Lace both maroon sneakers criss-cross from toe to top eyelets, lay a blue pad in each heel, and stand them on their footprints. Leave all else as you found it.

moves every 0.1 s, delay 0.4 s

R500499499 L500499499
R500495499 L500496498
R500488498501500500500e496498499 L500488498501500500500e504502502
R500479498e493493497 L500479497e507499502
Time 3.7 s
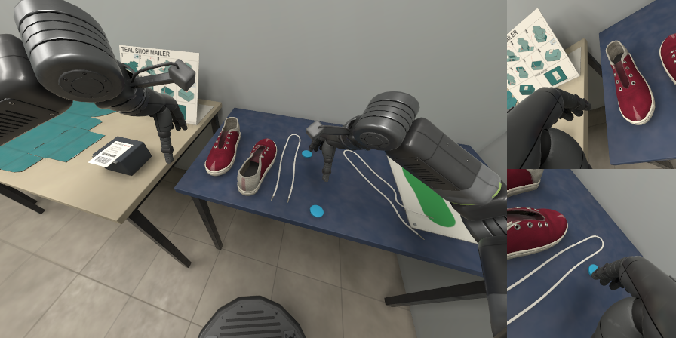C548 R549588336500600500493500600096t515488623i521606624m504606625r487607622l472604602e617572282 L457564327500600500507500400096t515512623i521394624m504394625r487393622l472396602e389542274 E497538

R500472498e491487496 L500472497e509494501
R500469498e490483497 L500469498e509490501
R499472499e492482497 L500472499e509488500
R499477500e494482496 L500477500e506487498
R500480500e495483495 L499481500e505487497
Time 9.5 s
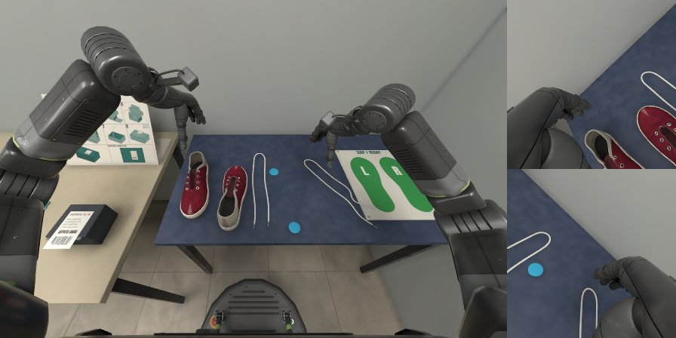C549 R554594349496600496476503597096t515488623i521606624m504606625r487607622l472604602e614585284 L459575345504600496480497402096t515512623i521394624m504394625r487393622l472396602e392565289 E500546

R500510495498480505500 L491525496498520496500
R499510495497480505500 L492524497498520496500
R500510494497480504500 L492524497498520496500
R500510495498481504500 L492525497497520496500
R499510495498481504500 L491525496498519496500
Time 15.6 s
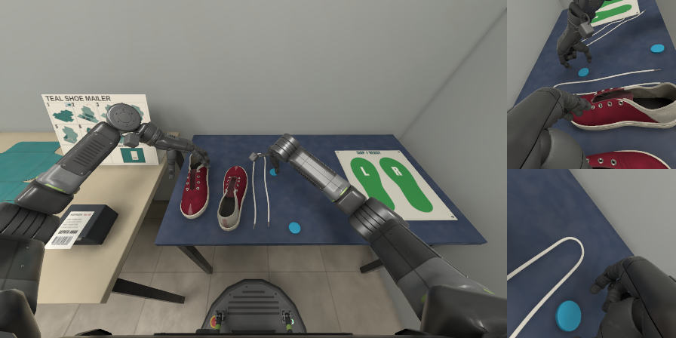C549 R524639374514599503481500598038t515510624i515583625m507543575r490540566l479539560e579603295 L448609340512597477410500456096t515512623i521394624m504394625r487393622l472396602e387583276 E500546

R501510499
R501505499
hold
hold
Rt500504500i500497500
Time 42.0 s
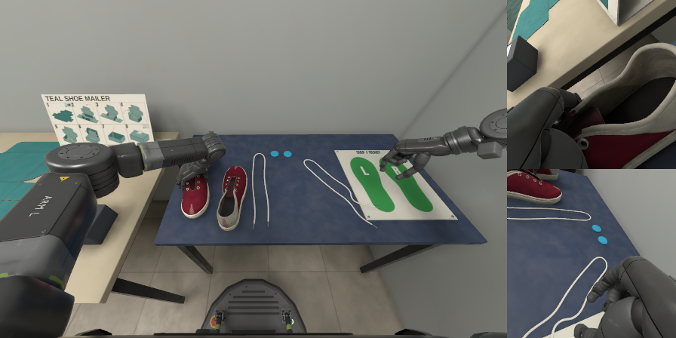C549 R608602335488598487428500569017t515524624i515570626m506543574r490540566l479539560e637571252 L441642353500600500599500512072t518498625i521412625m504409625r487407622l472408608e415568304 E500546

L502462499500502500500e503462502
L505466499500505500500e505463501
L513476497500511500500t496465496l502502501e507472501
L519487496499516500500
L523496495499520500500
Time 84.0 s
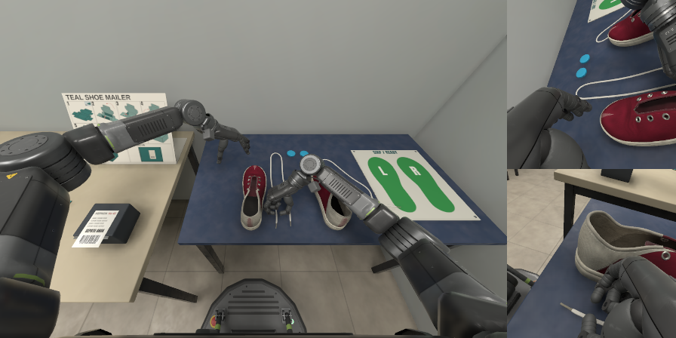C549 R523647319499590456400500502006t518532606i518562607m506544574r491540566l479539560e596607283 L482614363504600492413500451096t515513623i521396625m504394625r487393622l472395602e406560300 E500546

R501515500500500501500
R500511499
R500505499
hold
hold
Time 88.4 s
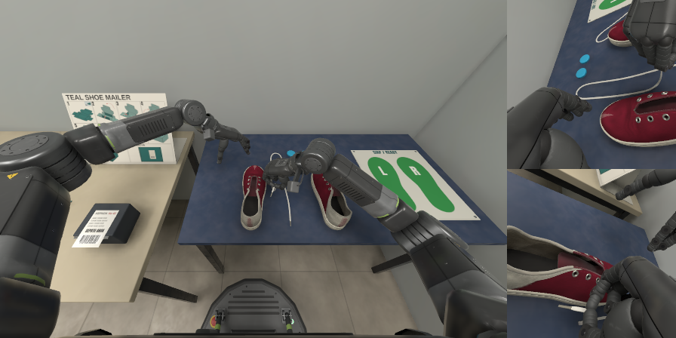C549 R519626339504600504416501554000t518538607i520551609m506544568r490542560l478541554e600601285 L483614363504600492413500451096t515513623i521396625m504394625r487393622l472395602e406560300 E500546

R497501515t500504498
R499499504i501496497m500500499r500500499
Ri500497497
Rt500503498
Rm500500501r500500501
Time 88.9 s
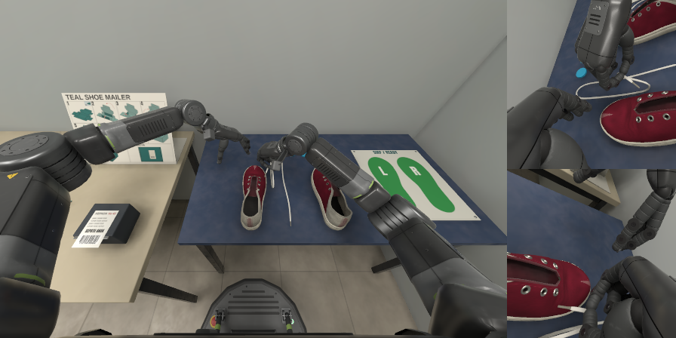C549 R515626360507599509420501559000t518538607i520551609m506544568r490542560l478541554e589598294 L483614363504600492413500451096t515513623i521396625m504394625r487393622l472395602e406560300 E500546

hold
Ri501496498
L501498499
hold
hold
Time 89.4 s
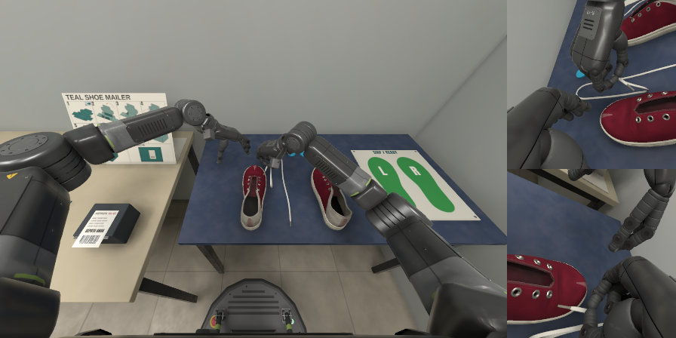C549 R514626362507599510420500559000t518539606i519551608m506544567r490542560l478541554e588598295 L483614363504600492413500451096t515513623i521396625m504394625r487393622l472395602e406560300 E500546

hold
hold
hold
hold
hold
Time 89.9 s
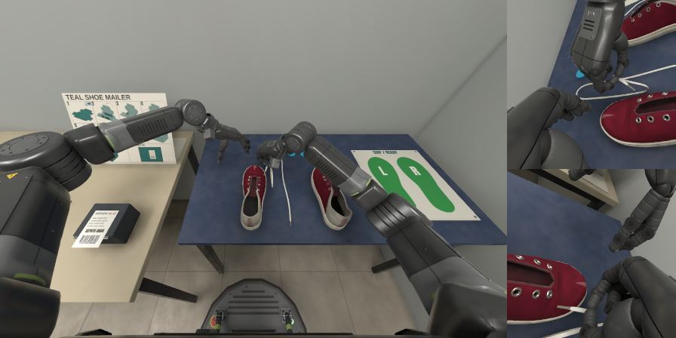C549 R514626362507599510420500559000t518538607i520551608m506544568r490542561l478541555e588598295 L483614363504600492413500451096t515513623i521396625m504394625r487393622l472395602e406559300 E500546

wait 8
R500500499498505502500
R500500499497510504500
R499501498495515505500
R499501498495516505500
R499501498495514505500
R500500499496510504500
R500499499498506502500
hold
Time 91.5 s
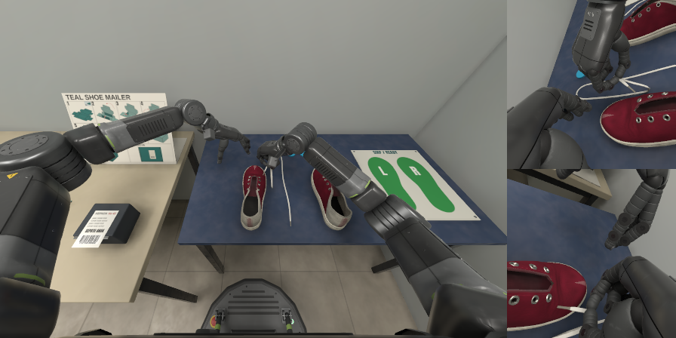C549 R514626361504600505427499568000t518538607i520551608m506544568r490542561l478541555e587599294 L483614363504600492413500451096t515513623i521396625m504394625r487393622l472395602e406559300 E500546

hold
hold
hold
hold
hold
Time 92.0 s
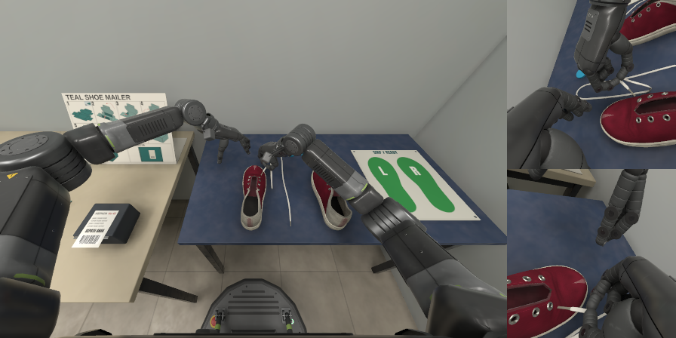C549 R514627361499600499439500579000t518538607i520551608m506544568r490542561l478541555e586601293 L483614363504600492413500451096t515513623i521396625m504394625r487393622l472395602e406559300 E500546

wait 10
R499501497
R498502496
R498502496
R499500498
hold
hold
hold
hold
hold
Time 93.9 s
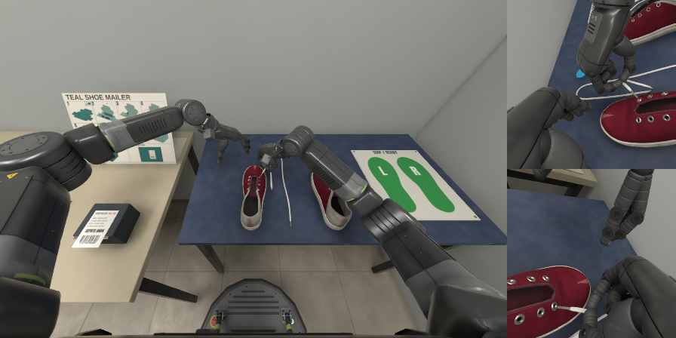C549 R513628360499600499439500579000t518538607i520551608m506544568r490542561l478541555e586602293 L483614363504600492413500451096t515513623i521396625m504394625r487393622l472395602e406559300 E500546

hold
hold
hold
hold
hold
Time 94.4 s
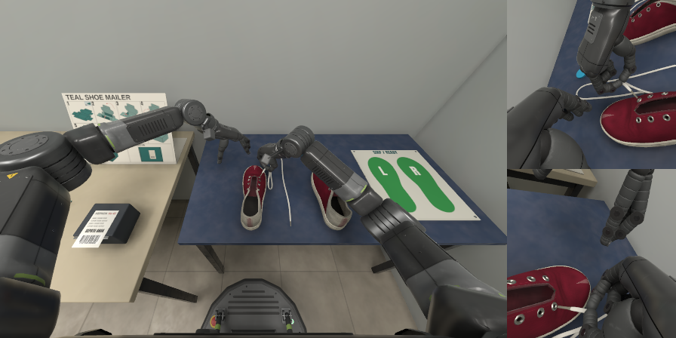C549 R513628360499600499439500579000t518538607i520551608m506544568r490542561l478541555e586602293 L483614363504600492413500451096t515513623i521396625m504394625r487393622l472395602e406559300 E500546

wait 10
R499500498
R498502497
R497503496
R497503496
hold
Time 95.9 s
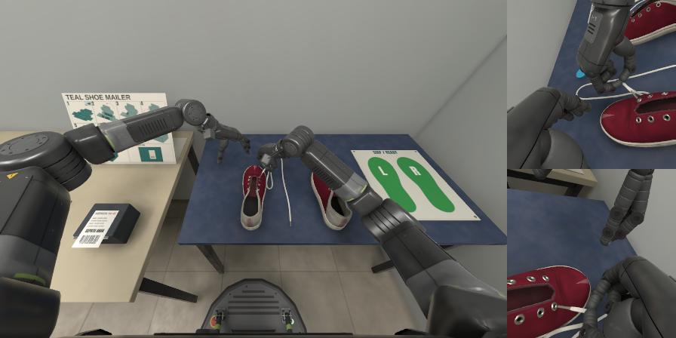C549 R513628360499600499439500579000t518538607i520551608m506544568r490542561l478541555e586602293 L483614363504600492413500451096t515513623i521396625m504394625r487393622l472395602e406559300 E500546

hold
hold
hold
hold
hold
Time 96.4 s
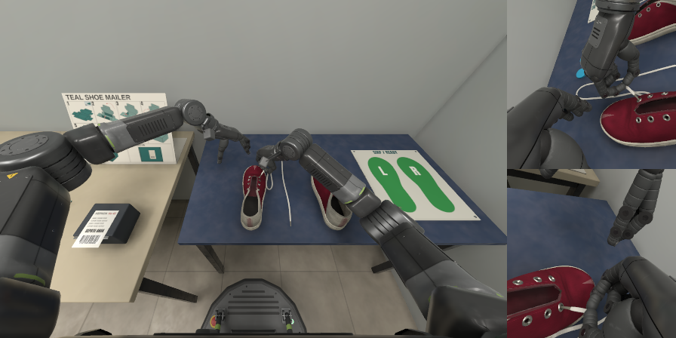C549 R512629359499600499439500579000t518538607i520551608m506544568r490542561l478541555e585603292 L483614363504600492413500451096t515513623i521396625m504394625r487393622l472395602e406559300 E500546

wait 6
R500500500498496503500 L501500491503503501500
R500501502496493506500 L501502482506507501500
R501503503493490508500 L501504472509510502500
R500503503492489509500 L502505467511512502500
R500504503490491511500 L502505464513514502500
R501504502490495513500 L502505463513515502500e481499486
R501504501491498511500 L501505463513515503500
R502503500493500508500 L502505463513514503500
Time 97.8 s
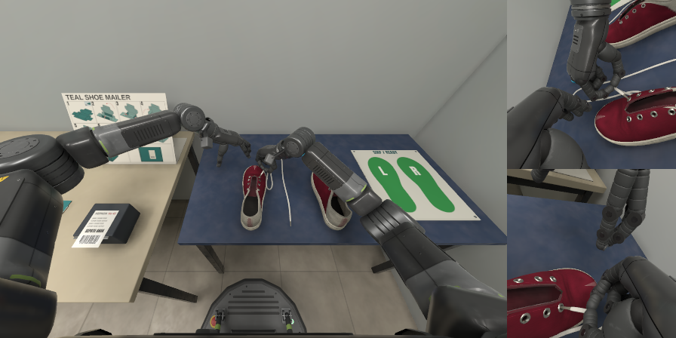C549 R512630359493599493432500574000t518538607i520551608m506544568r490542561l478541555e586602292 L483615357502600499409502459096t515513623i521396625m504394625r487393622l472395602e402560297 E500546

R501502499 L502506462513514503500
R501500499498501501500 L502507463513515503500
L501508464513515503500
R500498499500500500500 L501512468512514502500
L502523484508509501500
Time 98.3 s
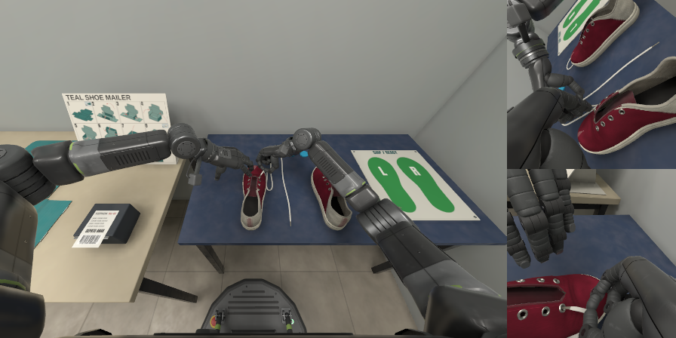C549 R511633360477594476426499567000t518538607i520551608m506544568r490542561l478541555e583602293 L484618340500598522402504483096t515513623i521396625m504394625r487393622l472395602e393560290 E500546

L502531501504504501500e505513503
L502531510
L502524511
L502520509
L501517507
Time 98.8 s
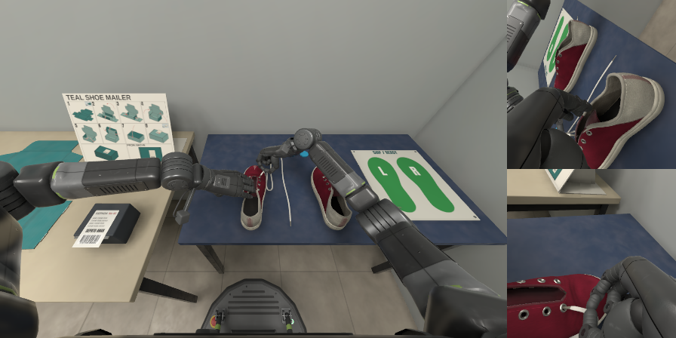C549 R511633360476594475426499568000t518538607i520551608m506544568r490542561l478541555e583602293 L485624326503591541400501506096t515513623i521396625m504394625r487393622l472395602e388564285 E500546

R499501498499501501500 L500511504
R498503497497502502500 L500504502
R499504496496506501500
R500502495496511498500
R501501494497515495500e507500496
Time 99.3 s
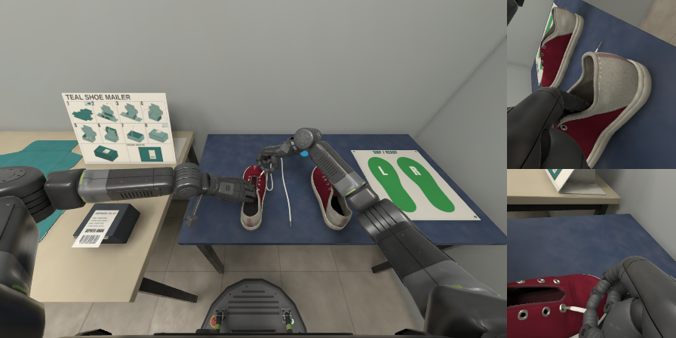C549 R511633360476594475426499568000t518538607i520551608m506544568r490542561l478541555e583602293 L486637331503591542400500507096t515513623i521396625m504393625r487393622l472395602e392569287 E500546

R500500494498516493500
R499500494502513492500 Lm500501500
R496500493506508490500
R494500493506502487500
R493499494504499484500
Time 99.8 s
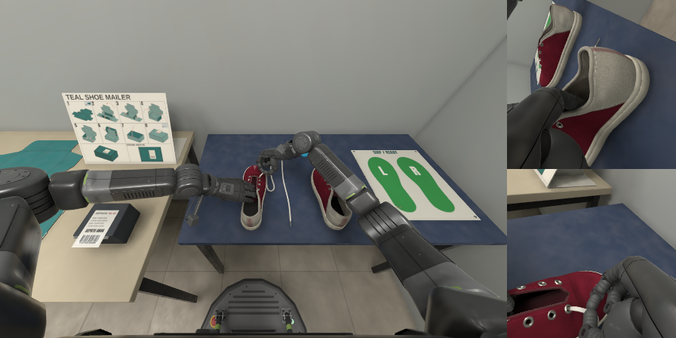C549 R511634358474593473436504577000t518538607i520551608m506544568r490542561l478541555e585604292 L486638332503591542400500507096t515513623i521396625m504393625r487393622l472395602e392570288 E500546

R494499496502498486500
R496499497501498489500
R499499498500499493500 Lm501501500
hold
R500499499
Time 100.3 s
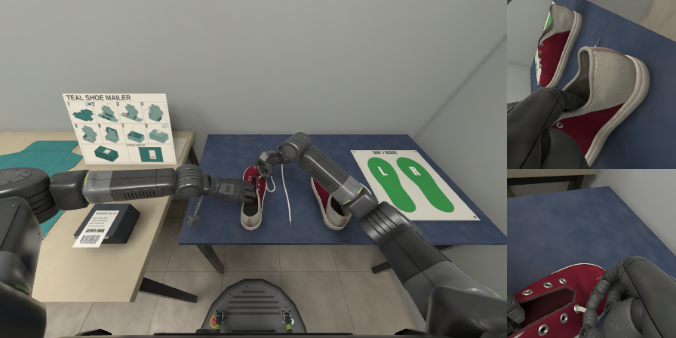C549 R509635356489598482447510584000t518538607i520551608m506544568r490542561l478541555e584603293 L486638332503591542400500507096t515513623i521396625m504394625r487393622l472395602e392570288 E500546

hold
hold
Lm500499500
Rt500501499i500500498m500500501r500499501l500499501
Rt499497499i499506499m500500504r500499503l500500502
Rt499494500i498510500m500500505r500498504l500500502
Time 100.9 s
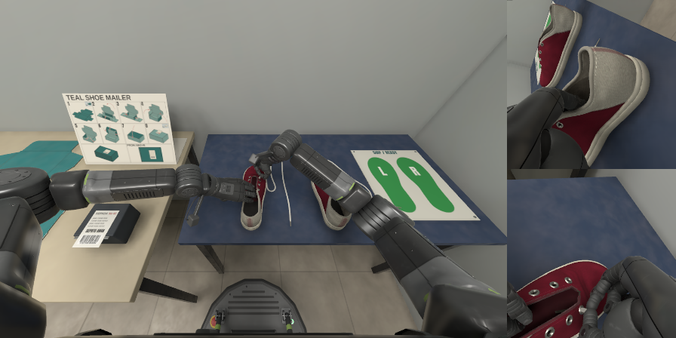C549 R509635355500598483447515584000t518538607i520551608m506544568r490542561l478541555e581601295 L486638332503591542400500507096t515513623i521396625m505394625r487393622l472395602e392570288 E500546

Ri499510501m500500505l500500502 Lm499500500
Rm500500502r500500502
Ri500502500m500500501r500500502l500500502
Rr500501501
R501498499l501499502
R503491502
R506482504501499501500
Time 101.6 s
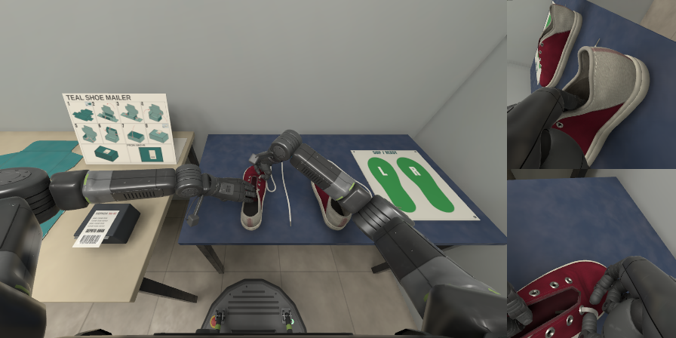C549 R509635355500598483447515584005t517533606i518562608m506544574r490540565l478540557e581601295 L486638332503591542400500507096t515513623i521396625m504394625r487393622l472395602e392570288 E500546

R512477506502494502500
R519477506502488502500
R524477507503484503500
R526480507503482504500
R526481507504481504500
R526481506504481504500
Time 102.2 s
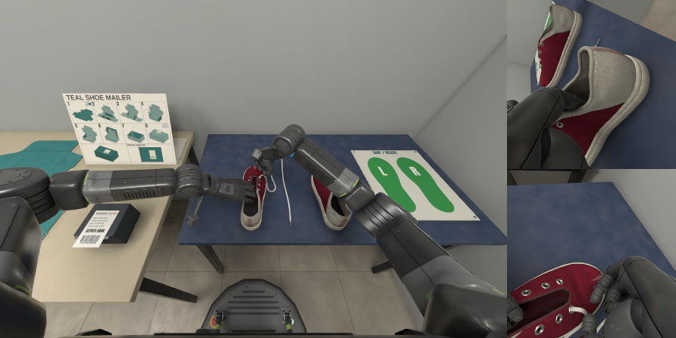C549 R511630357500599484445513582005t517532606i518562608m506544574r490540566l479539560e583599296 L486638332503591542400500507096t515513623i521396625m504394625r487393622l472395602e392570288 E500546

R525481505504482504500
R523483505503484504500
R518486504502487503500 Lm501500500
R513490503502491502500
R506495501501495501500
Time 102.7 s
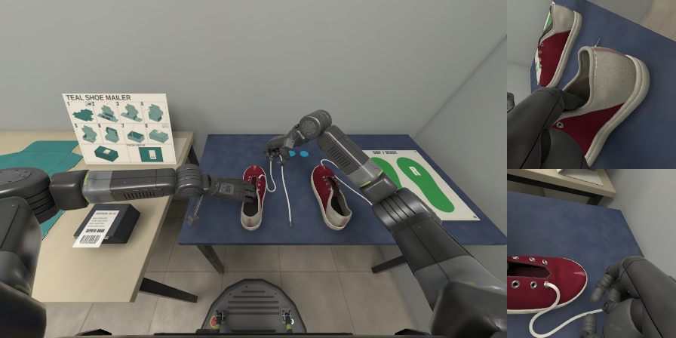C549 R523620361498599489422505562005t517532606i518562608m506544574r490540566l479539560e591594296 L486638332503591542400500507096t515513623i521396625m504394625r487393622l472395602e392570288 E500546

R502497500
hold
hold
hold
Lm500500501
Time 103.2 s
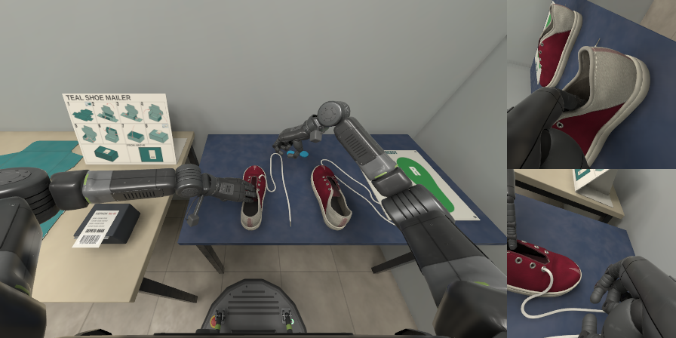C549 R531615364495600493411499546005t517532606i518562608m506544574r490540566l479539560e594590296 L486638332503591542400500507096t515513623i521396625m504394625r487393622l472395602e392570288 E500546

hold
hold
Lm499500500
hold
hold
hold
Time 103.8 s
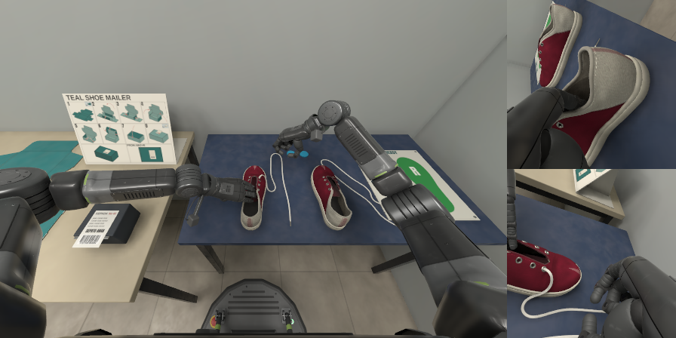C549 R531614364495600492411499546005t517532606i518562608m506544574r490540566l479539560e594590296 L486638332503591542400500507096t515513623i521396625m504393626r487393622l472395602e392570288 E500546

hold
Lm500500499
hold
hold
hold
Lm500501500
hold
hold
hold
Lm501500501
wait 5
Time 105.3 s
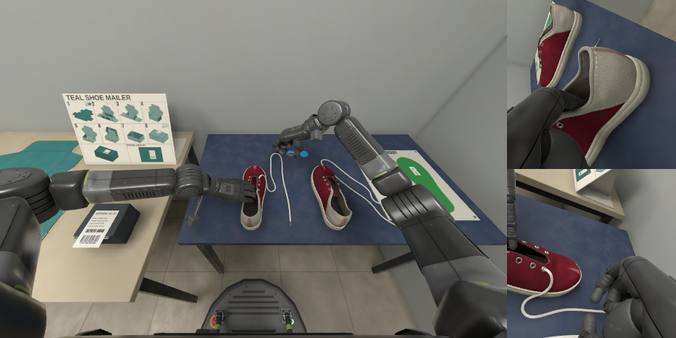C549 R531614364495600492411499546005t517532606i518562608m506544574r490540566l479539560e594590296 L486638332503591542400500507096t515513623i521396625m504394625r487393622l472395602e392570288 E500546

hold
Lm500501500
hold
hold
Lm499500500
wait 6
Lm500500499
hold
hold
hold
Li500498499m500500501
Li500497499
hold
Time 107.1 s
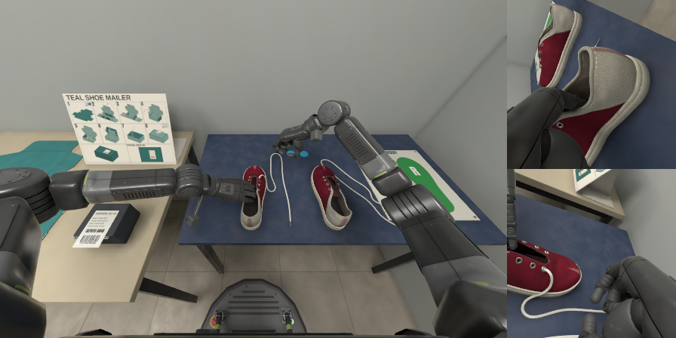C549 R531614364495600492411499546005t517532606i518562608m506544574r490540566l479539560e594590296 L486638332503591542400500507096t515513623i521396625m504394625r487393622l472395602e392570288 E500546

Li500497499
hold
R499501499498502501500 Lm501500500
R496503499495504503500
R492507499492507505500
R489509499490510507500
R488511499488512508500
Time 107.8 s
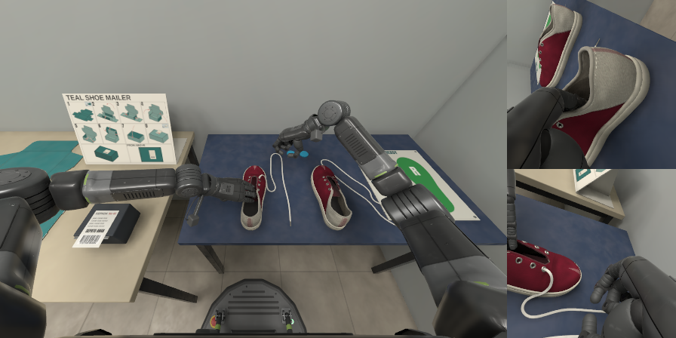C549 R531614364495600492411499546005t517532606i518562608m506544574r490540566l479539560e594590296 L486638332503591542400500507096t515513623i521394624m504394625r487393622l472395602e392570288 E500546

R487511499487513509500
R487511499486513509500
R488511499487513509500
R488512498487513509500
R488512498487513509500 Lm499500500
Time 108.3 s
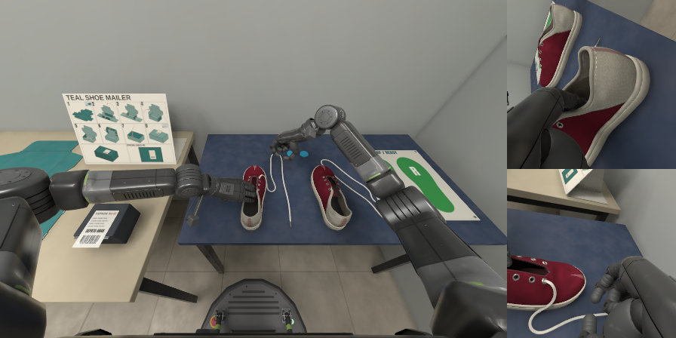C549 R526618363484597480418499557005t517532606i518562608m506544574r490540566l479539560e591593296 L486638332503591542400500507096t515513623i521394624m504394625r487393622l472395602e392570288 E500546

R486515497487512509500
R484518495488512509500
R483524492491509506500
R484526489495505503500
R487523489
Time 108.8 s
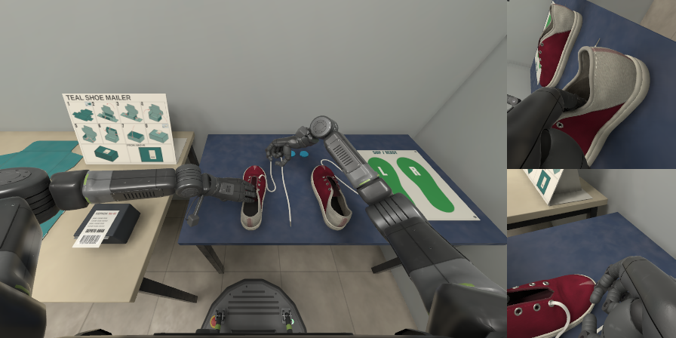C549 R519624362464586463433503574006t517532606i518562608m506544574r490540566l479539560e587598295 L486638332503591542400500507096t515513623i521394624m504394625r487393622l472395602e392570288 E500546

R492517491
R496509494
hold
Lm501500500
R500499499i500499500
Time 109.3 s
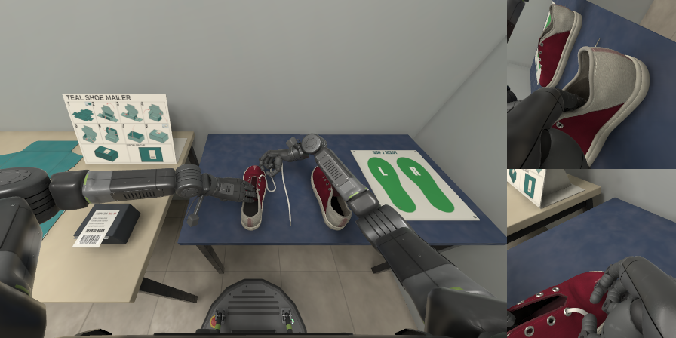C549 R511635358451576458442508581006t517532606i518562608m506544574r490540566l479539560e584606290 L486638332503591542400500507096t515513623i521394624m504393625r487393622l472395602e392570288 E500546

Rt500505500i500495500
hold
Ri500495500
Ri501495500
Ri501495500 Lm500501500
Rt501501500i501495500
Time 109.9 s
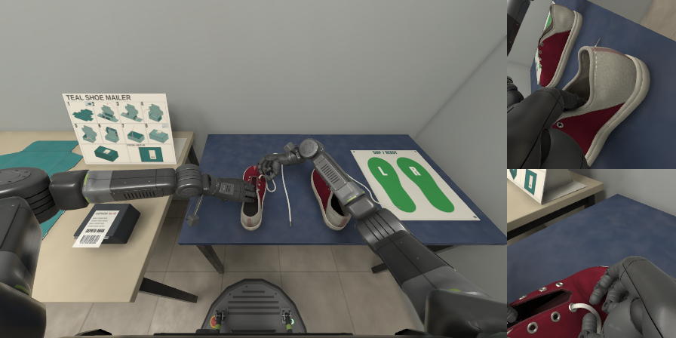C549 R510638357452577458442508581002t517535606i518559608m506544574r490540566l479539560e583607289 L486638332503591542400500507096t515513623i521394624m504393625r487393622l472395602e392570288 E500546

Rt500502500i500495499
Rt500504500i500495498
Rt500505499
Rt500505499i501496498 Lm499500500
Rt501502498i501497498
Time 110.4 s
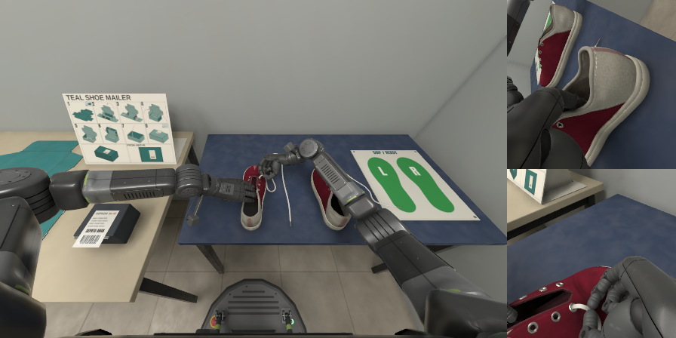C549 R510638357452577458442508581000t517537607i519552609m506544574r490540566l479539560e583607289 L486638332503591542400500507096t515513623i521394624m504394625r487393622l472395602e392570288 E500546

Rt500505497i501495497m500500497r500500497l500500498
hold
Ri501495497m500500497l501500497
Rm500500497r500500497
Rt501505497m500500497l501500498
Rm500500497r500500497l500500498
R500499500501500499500m500500497r500500497l500500498 Lm501500500
R500498499504500496500m500500497l500500498
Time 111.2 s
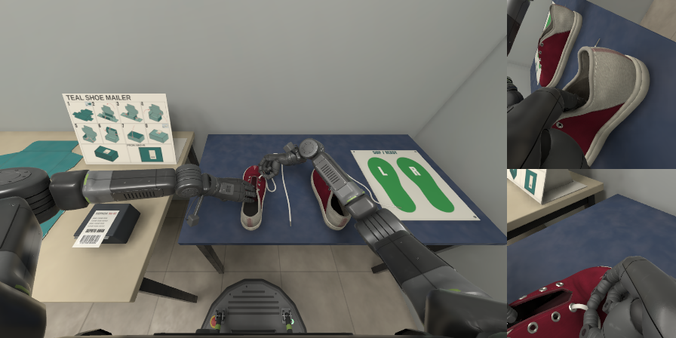C549 R510638357452577458442508581000t517539607i519551609m507544571r490540563l479539557e583607289 L486638332503591542400500507096t515513623i521394624m504394625r487393622l472395602e392570288 E500546

R500496499508499493500r499501498l500501498e508496501
R501495498511499489500m500501498
R501495498513499487500
R500495498514499486500r500502499l500501499
R500495498514499485500
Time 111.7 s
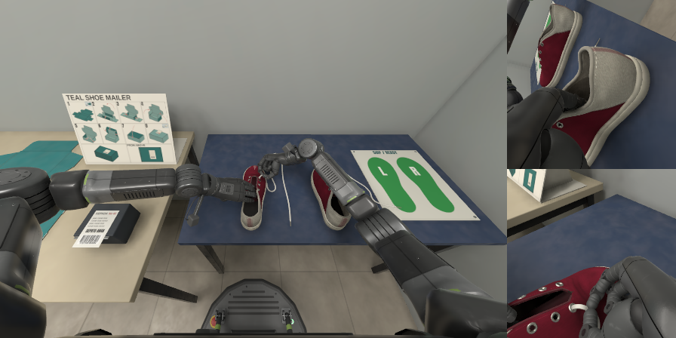C549 R510638357454580460442507581000t518538607i520552609m507544566r491540559l479539554e584607289 L486638332503591542400500507096t515513623i521394624m504394625r487393622l472395602e392570288 E500546

R500495498513499485500
R500495497513500485500
R500495497512502484500
R500495497512504484500 Lm499501500
R499495497511506484500
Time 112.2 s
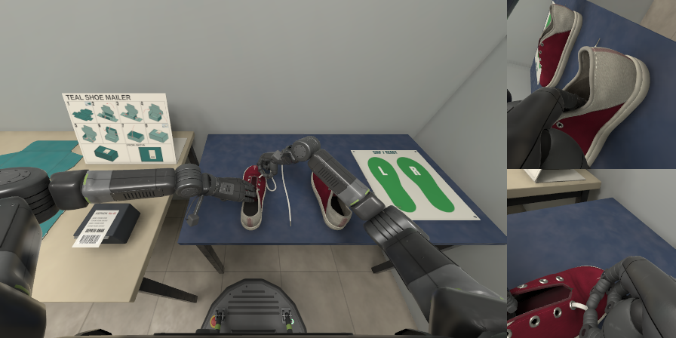C549 R511636357475595480442502581000t518539607i520552609m507545564r490542557l478541552e588605290 L486638332503591542400500507096t515513623i521394624m504394625r487393622l472395602e392570288 E500546

R499496497510507484500
R499495497509507485500 Lm500500501
R498496497508506487500
R498498497505505490500
R497499497503503494500
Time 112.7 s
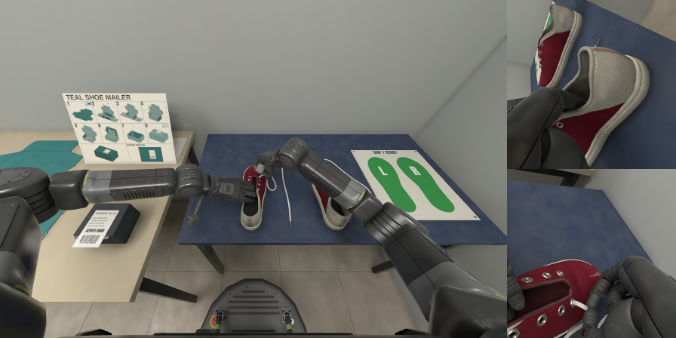C549 R512635357501600501447500585000t518539607i520552609m507545564r490543557l478541552e587603291 L486638332503591542400500507096t515513623i521394624m504394625r487393622l472395602e392570288 E500546

hold
hold
hold
Lm500500499
R500499499t500504498i500496497m500499501r500500501
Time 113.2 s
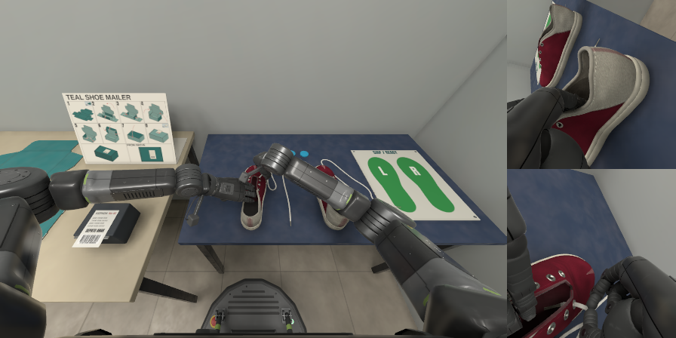C549 R512634356519598510454500589000t518539607i520552609m507545564r490543557l478541552e582603294 L486638332503591542400500507096t515513623i521394624m504394626r487393622l472395602e392570288 E500546

Rt500500499i499501498m500499504r500498503l500500502
Rt500495499i499508499m500500506r500499503l501498506
Rt500494500i499509499m500500505r500498507l500499504
Rt500494500i499508500
Rm500500502r500499505l500500502
Rt500499500i500501500m500500502
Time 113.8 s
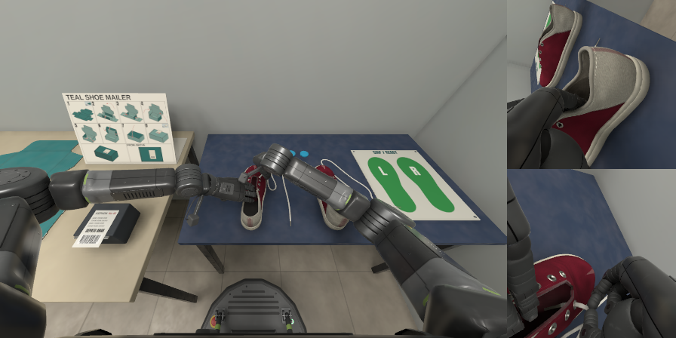C549 R511634356519598510454500589000t517538606i519553608m507544567r490541559l478541553e582603294 L486638332503591542400500507096t515513623i521394624m504394625r487393622l472395602e392570288 E500546

hold
R501494500m500500502l500500501
R503485501 Lm501500501
R507479503499496501500
R513479505497490503500m500499501l501499501
R518481506495486505500
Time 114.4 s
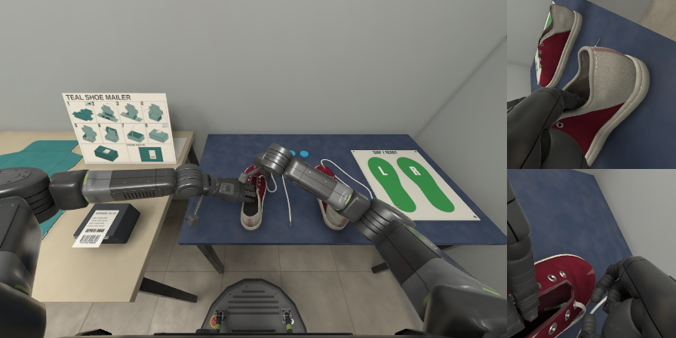C549 R511634356519598510454500589006t517532606i518562608m507544572r490540566l478540558e582603294 L486638332503591542400500507096t515513623i521394624m504394625r487393622l472395602e392570288 E500546

R520483506494484506500
R520484506494483507500
R520486506493482507500
R520486506494482506500 Lm499500499
R520485506494482506500
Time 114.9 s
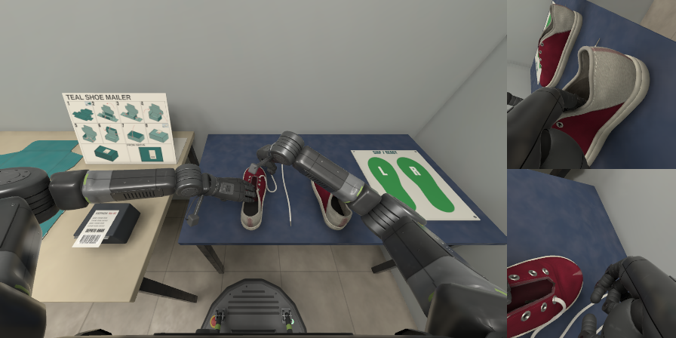C549 R515626358515599508444501583006t517532606i518562608m507543574r490540566l479539560e587598295 L486638332503591542400500507096t515513623i521394624m505393626r487393622l472395602e392570288 E500546

R519486506494483506500
R518486505494484506500
R515489504495487505500
R510491503497491504500
R505495501498494502500
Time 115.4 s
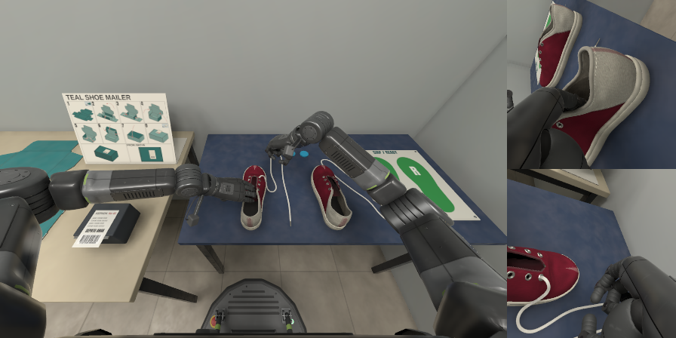C549 R525619362503600500422502562005t517532606i518562608m507543574r490540566l479539560e595592295 L486638332503591542400500507096t515513623i521394624m504393625r487393622l472395602e392570288 E500546

Lm500501501
hold
hold
L500494497
L500489494
